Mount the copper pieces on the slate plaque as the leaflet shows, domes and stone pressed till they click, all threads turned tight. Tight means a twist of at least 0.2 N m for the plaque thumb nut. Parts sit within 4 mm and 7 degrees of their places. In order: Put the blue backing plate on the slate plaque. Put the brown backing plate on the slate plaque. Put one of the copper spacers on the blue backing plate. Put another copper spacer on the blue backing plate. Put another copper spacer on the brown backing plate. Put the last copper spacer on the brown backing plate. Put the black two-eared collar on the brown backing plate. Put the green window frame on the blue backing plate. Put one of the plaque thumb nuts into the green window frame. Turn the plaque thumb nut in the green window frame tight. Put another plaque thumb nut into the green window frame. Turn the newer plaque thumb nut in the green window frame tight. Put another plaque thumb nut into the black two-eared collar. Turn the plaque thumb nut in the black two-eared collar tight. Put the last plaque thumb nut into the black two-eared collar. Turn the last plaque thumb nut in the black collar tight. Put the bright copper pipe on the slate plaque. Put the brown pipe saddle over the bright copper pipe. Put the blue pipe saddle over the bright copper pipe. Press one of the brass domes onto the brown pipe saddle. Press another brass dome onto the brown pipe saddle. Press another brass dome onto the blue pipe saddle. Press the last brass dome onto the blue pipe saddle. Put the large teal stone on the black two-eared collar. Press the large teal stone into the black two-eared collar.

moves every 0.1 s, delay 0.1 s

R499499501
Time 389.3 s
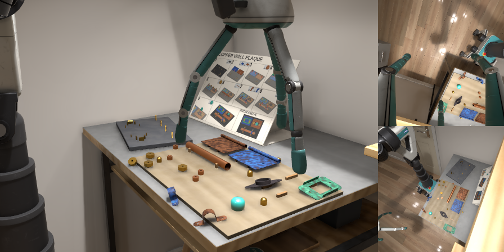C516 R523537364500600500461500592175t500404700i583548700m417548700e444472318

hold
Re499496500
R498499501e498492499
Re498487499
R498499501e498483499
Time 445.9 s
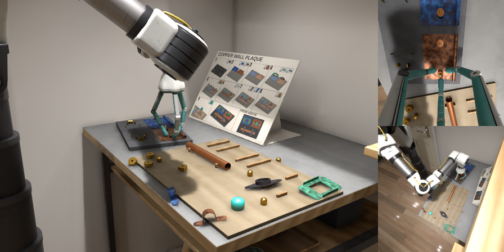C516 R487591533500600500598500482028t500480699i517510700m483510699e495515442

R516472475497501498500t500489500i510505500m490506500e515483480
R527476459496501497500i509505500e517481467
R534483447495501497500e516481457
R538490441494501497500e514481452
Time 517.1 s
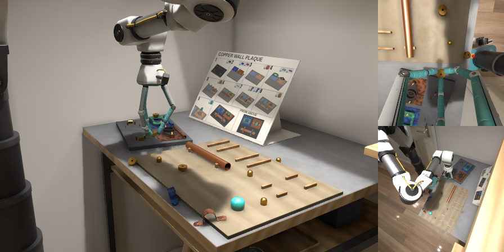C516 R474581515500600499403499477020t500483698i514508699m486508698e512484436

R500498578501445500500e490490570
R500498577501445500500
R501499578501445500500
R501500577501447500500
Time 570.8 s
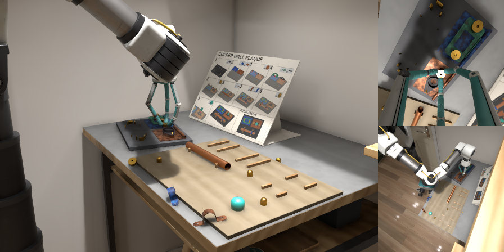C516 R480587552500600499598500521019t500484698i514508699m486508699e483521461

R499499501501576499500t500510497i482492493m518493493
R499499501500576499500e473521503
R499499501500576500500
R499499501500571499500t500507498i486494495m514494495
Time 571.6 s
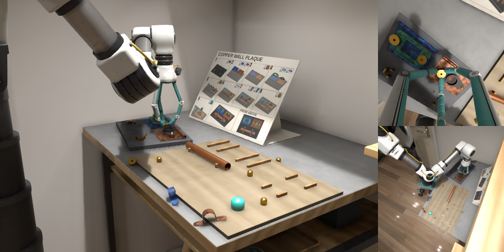C516 R479587552500600500544500410022t500483698i516508699m485509699e468532463

R499498500t500498500m498500500
hold
Ri501501500m499501500
Ri502502500m498501500
R499498500500487500500t500499501i502502500m498501500
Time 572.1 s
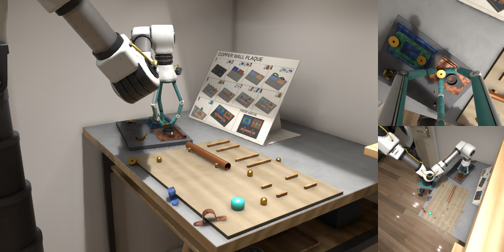C516 R480587552500600500543500410027t500481698i517510699m483510700e468532463

R499496500500464500500t500498501i502501500e521487496
R499495500500443500500e530480494
R499496500500431500500e533477494
R499498499500427501500t500499500e531477495
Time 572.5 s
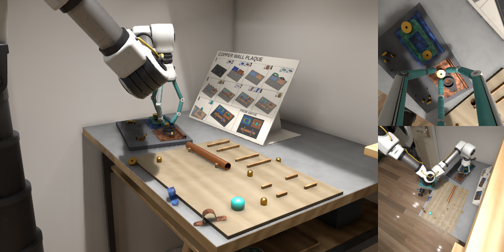C516 R480586552501600500583499445030t500479699i519511699m481510700e476527462

R499499499499426501500
R499499499499425501500
R498499500500425501500
R499499499500426501500e524476498
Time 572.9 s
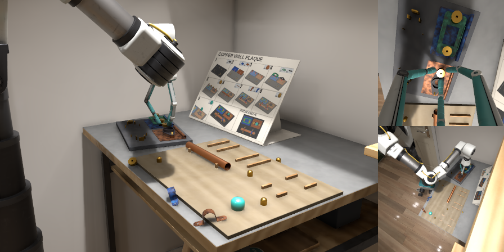C516 R480586552501600499598500518031t500478699i519511699m481510700e482522462

R499499499500426500500
R499499500500426500500
R499499500500425501500
R498498500500425501500
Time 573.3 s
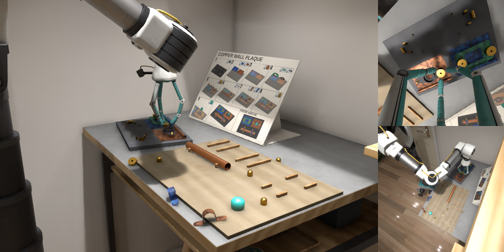C516 R480586552501600500539500592031t500478699i519511699m481510700e491512461

R499499499500425501500e516476502
R499499499500426500500
R499499500500426500500
R498499500500426500500
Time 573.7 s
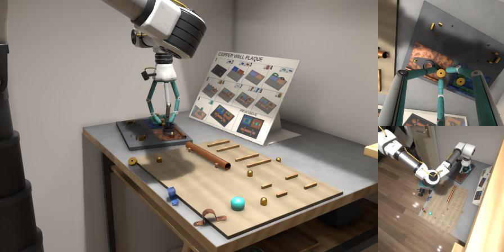C516 R480586552500600500455500589031t500478699i519511699m481510700e496505462

R499498500499425500500
R499498500500425500500
R499499500500425500500e509479505
R499499500500426500500
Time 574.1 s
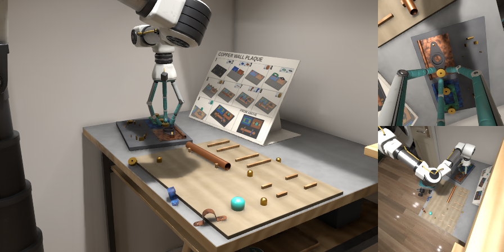C516 R480586552500600500402500522031t500478699i519511699m481510700e499498464

R499499500500426500500
R498499500499426500500
R499499500500425500500
R498499500500425500500t500505500i496498500m505498500
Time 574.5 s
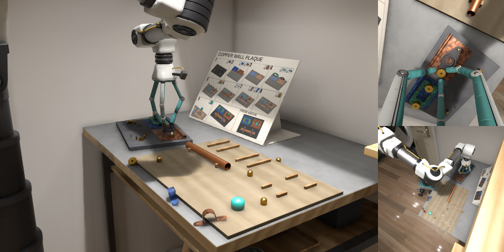C516 R480586552500600500420500440031t500478699i519511699m481510700e501492466

R499501499500425500500
R499502500500439500500i496498500
R498503500500462500500t500505500i496498500m504497500
R499502500500496500500t500500501i496498500m501500500e500499502
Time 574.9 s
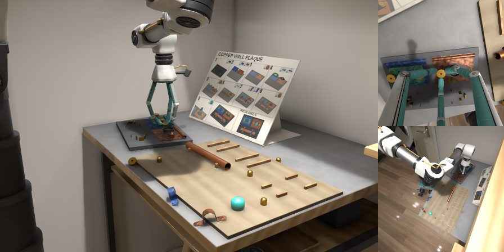C516 R480587552500600500477500403023t500482699i515509699m485509700e502489467

R499501500500531500500t500503499i495497498m506497498e499505499
R499500500500557500500t500508497i489493495m512494495
R499500500500570500500t500512495i485492494m516491494
R499499500500574500500t500509497i487495496m511492496
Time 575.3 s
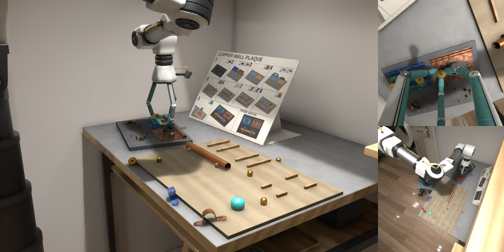C516 R480587552500600500445500417020t500484699i515507699m487509699e501490467

R499499499500575500500t500510497i485494495m513491495
R498499499500575499500t500511496i483493494m514490494e494516495
R498499500500576499500t500512495i482492493m516490493
R498499500500576499500t500512496
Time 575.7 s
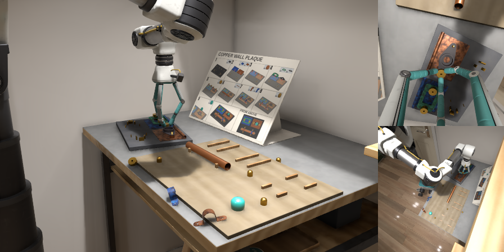C516 R480587552500600500401500489019t500484699i514508699m486507699e500496464

R498499500500576500500
R498499500500575500500m516492494e492518496
R498499500500575500500
R498499500500576499500
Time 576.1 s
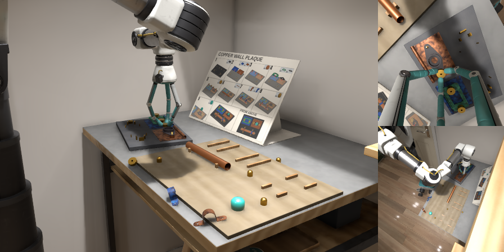C516 R480587552500600500437500578019t500484699i514508699m486507699e496504463

R498499500500576499500
R498499500500576500500
R498499501500575500500e487520497
R498499501500575500500
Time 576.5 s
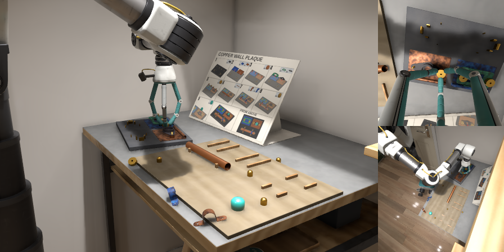C516 R480587552500600500521500598019t500484699i514508699m486507699e492511461

R498498501500575499500
R498498501500576499500
R498499501500576499500e480521499
R499499501500576499500
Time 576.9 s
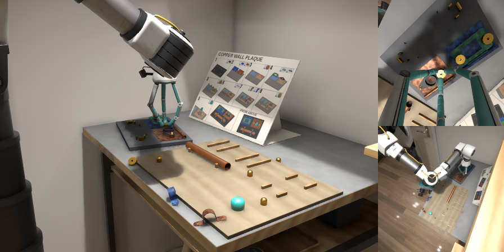C516 R480587552500600499589500546019t500484699i514508699m486507699e486519461

R499499501500576499500m518492494
R499499501500576499500
R499498501500575499500e473522503
R499498501500575499500
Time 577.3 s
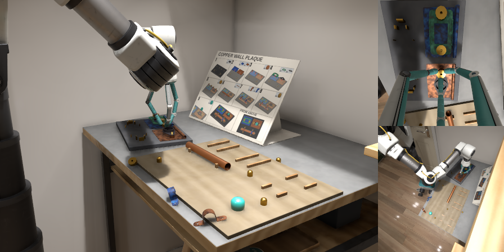C516 R479587552500600499596500471019t500485699i514508699m486508699e479525462

R499499500500575499500
R499498500500563499500t500506498i491495497m509496497e474516505
R499497500500539499500t500499500i499500500m500499500
Ri501500500m499500500
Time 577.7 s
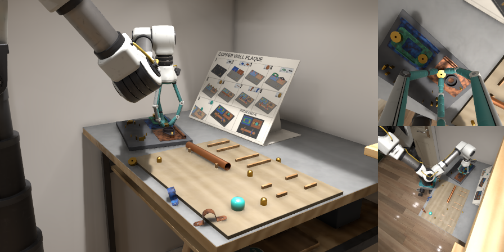C516 R479587552499600500545500411020t500485699i515508699m486508699e469532463

Rt500498500i501501500m498500500
Rt500498500m498501500
Rt500498500i502502500m498501500
hold
Rt500498500i502501500m498501500
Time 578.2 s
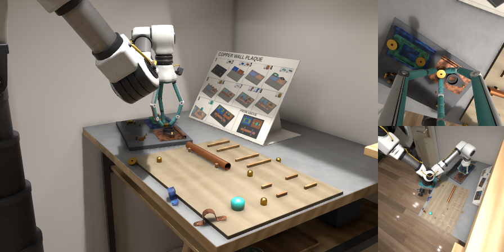C516 R480587552500600500537500407027t500481699i517511699m482510700e467533464

R499498500500496500500
R499497500500476500500i501500500
R499495500500452500500t500499501
R499495500500435500500e531480494
R499496500500428500500e534477494
